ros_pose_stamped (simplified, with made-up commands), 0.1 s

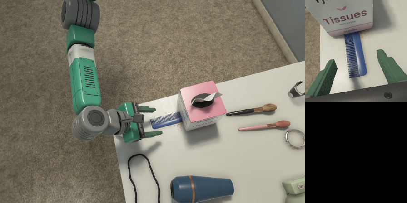R 610 -7 62, -1 73 -69, 100 1 0, 70. Camera 767 -21 684, -34 4 -94, 25 97 -5
pose: {position: {x: 0.6103, y: -0.0073, z: 0.0615}, orientation: {x: -0.645, y: -0.653, z: -0.278, w: 0.283}}
gripper: {position: 0.0700}

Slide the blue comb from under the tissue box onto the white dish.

pose: {position: {x: 0.6079, y: 0.0068, z: 0.0545}, orientation: {x: -0.645, y: -0.653, z: -0.278, w: 0.283}}
gripper: {position: 0.0600}
